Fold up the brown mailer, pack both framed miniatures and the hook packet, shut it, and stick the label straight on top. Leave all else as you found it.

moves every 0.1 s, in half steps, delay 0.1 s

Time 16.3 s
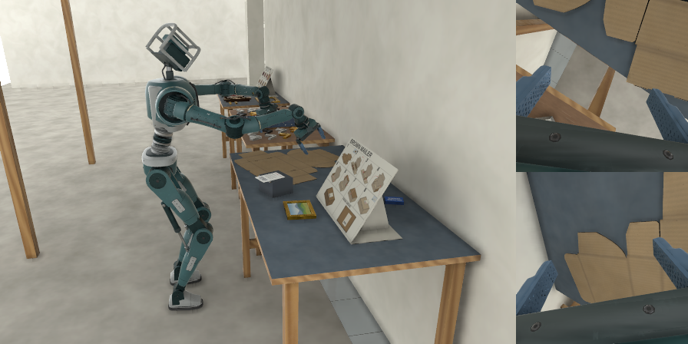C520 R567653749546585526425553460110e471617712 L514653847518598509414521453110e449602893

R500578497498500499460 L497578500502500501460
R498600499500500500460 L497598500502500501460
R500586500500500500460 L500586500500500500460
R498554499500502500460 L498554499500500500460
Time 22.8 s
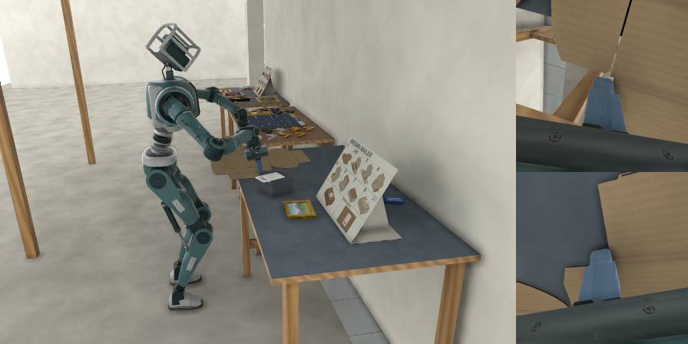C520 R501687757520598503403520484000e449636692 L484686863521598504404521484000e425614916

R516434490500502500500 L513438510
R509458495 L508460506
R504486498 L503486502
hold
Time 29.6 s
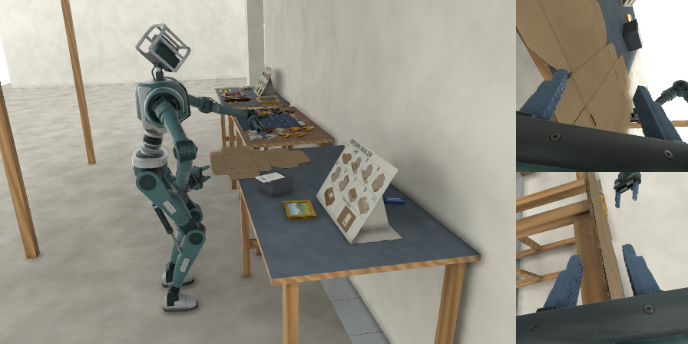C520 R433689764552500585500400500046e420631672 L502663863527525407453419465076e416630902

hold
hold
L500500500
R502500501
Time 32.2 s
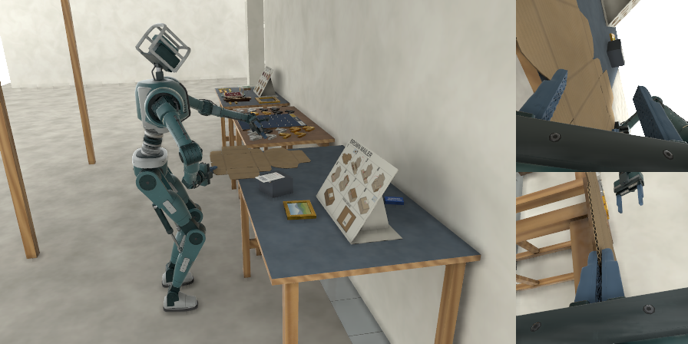C520 R441689777552500586500400501003e425637677 L505662863533515407458414472076e416633901

R501520498
R503528500499500504500e507510513
R503530500
R504530501499500507500
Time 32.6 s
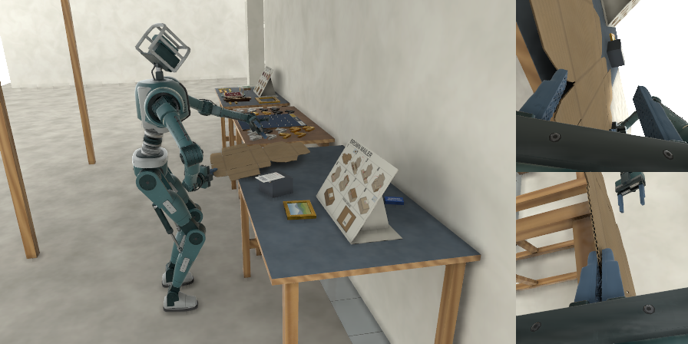C520 R441692777552499585498400500003e426638679 L504662863533515407458414472076e416632901

R504528501
R504524501
R503518500
R503514500
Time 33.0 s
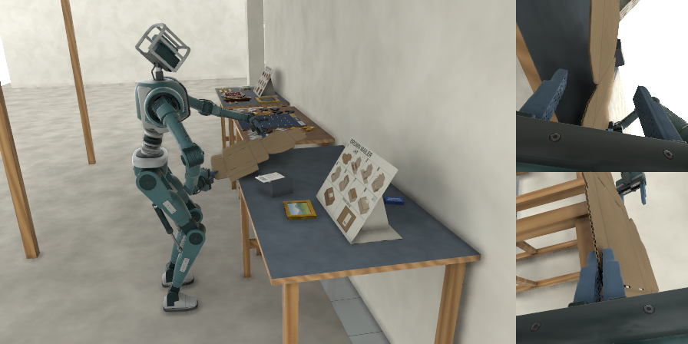C520 R442695777552497586497400498004e426641682 L504662863533515407458414472076e416632901

hold
hold
R503516500
R503518500
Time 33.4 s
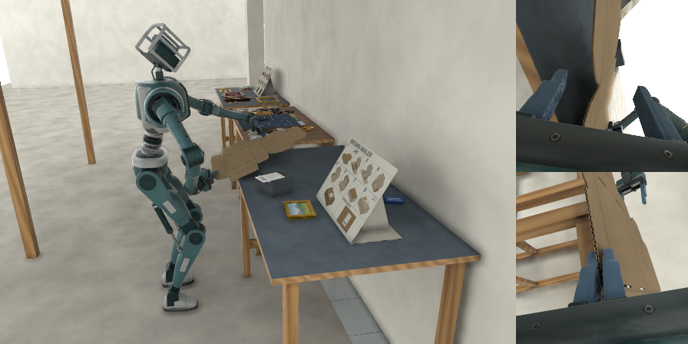C520 R442695777552497586497400498005e426641682 L504662863533515407458414472076e416632901

hold
R501514498
hold
hold
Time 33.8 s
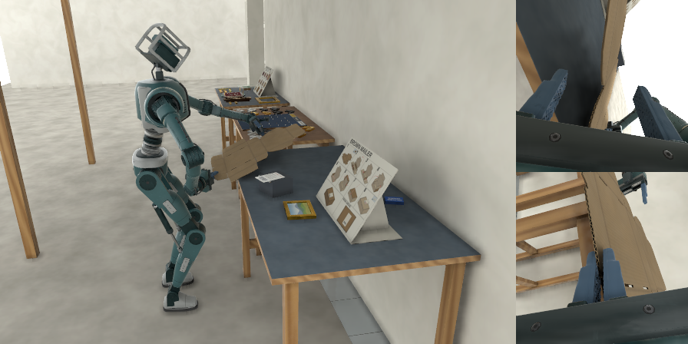C520 R442696777551497586497400498005e426642682 L504662863533515407458414472076e416632901

L513496467488502499480
L525492436477506497500
L532494421471508498500
L531492425472508496500
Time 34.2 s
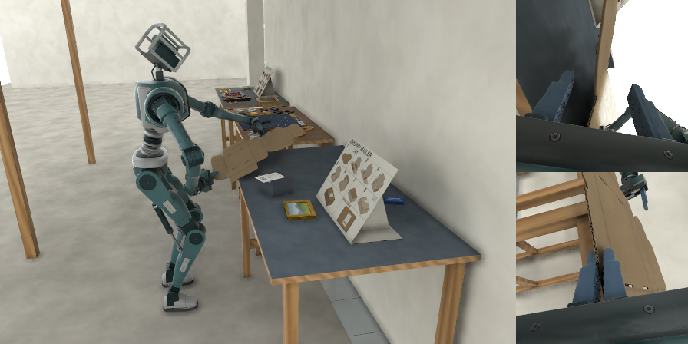C520 R442696777551497586497400498005e426642682 L508661855530504405457412482058e419635896

L527492427481504498500
L522494433
L512498461
L505500487
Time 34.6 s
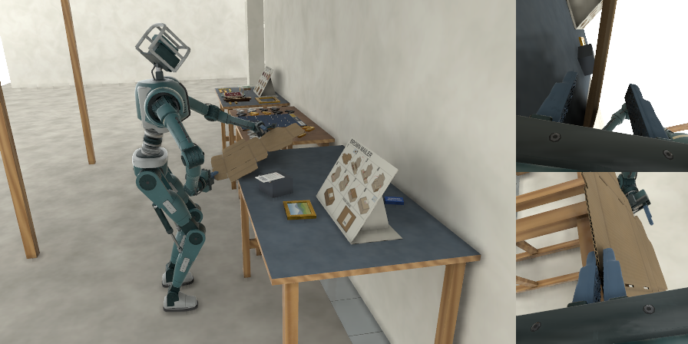C520 R442696777551497586497400498005e426642682 L512659840527493404455411494056e427637884

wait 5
L502500501
hold
hold
hold
L502502501500500500460
L502502501500500500460
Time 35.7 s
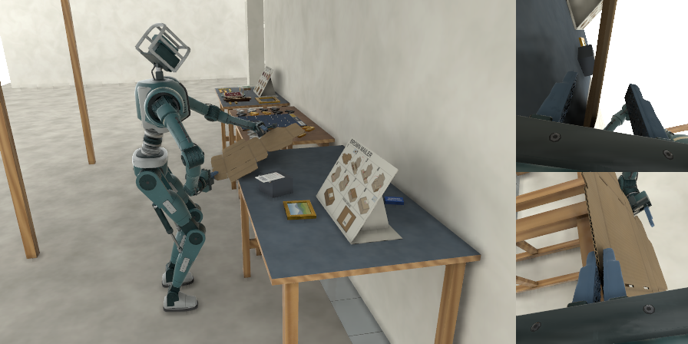C520 R442696777551497586497400498005e426642682 L513659840528493404455411493056e427637883

L503502500500500500460
L501500498500500500460
L500500500500500500462
hold
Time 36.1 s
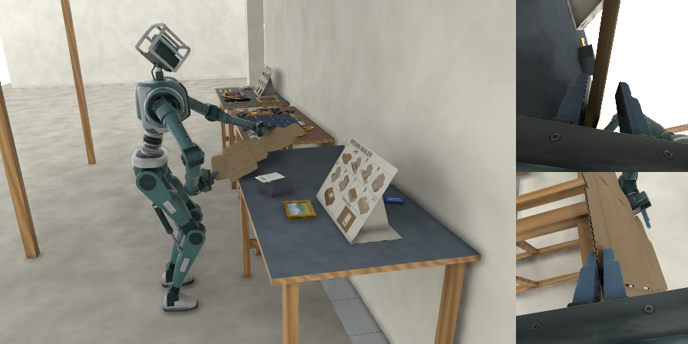C520 R442696777552497586497400498005e426642682 L513659840528493404455411493029e428637883

hold
hold
hold
hold
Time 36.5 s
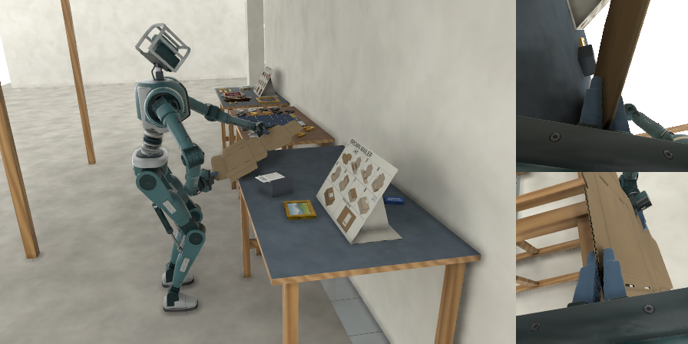C520 R442696777552497586498400498005e426642682 L513659840528493404455411493003e428637883

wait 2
R501494498492500527500 L496492499503500490500
R501476498488500544500 L491482498504500478500
R504466498488500551500 L488478499504502472500
R506468499491500551500e503440464 L490480497504502472500
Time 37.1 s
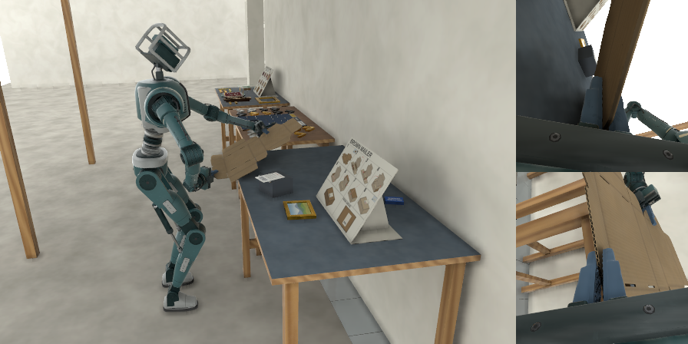C520 R442693777551507586511401501004e426637678 L512657840528493404449415492003e426638885

R507464501492500552500 L488484499504502475500
R507462501491500554500 L488490499503502480500
R509464502491500554500 L488498499502502481500
R512470501492500552500 L490504497504502482500
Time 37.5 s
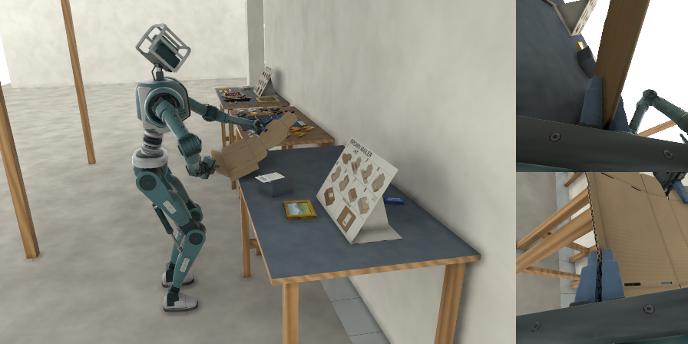C520 R444686777544531584546412508003e425624671 L510654840526491404435425489003e423639888

R515474504492502552500 L490506497502502484500
R516476505492502552500 L488506496502502484500
R521478506492500552500 L488508496502502484500
R522480507492500549500 L491510495504502485500
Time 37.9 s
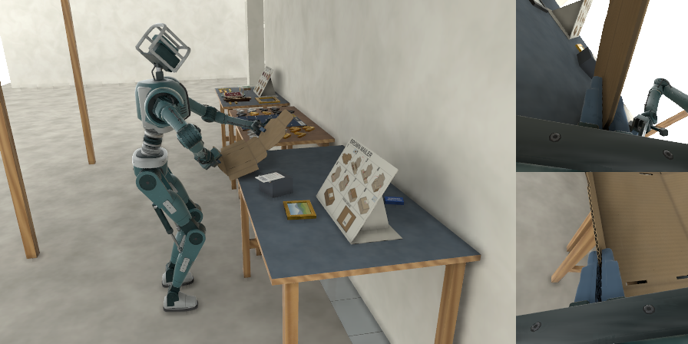C520 R446681777528551582577437513003e428613669 L508655839525489404426434488003e422640888

R525484507494500546500 L491510495503502487500
R526488505493502545500 L491510495503502487500
R528490504490502548500 L492510494501502488500
R530492503491502551500 L492510494503502490500
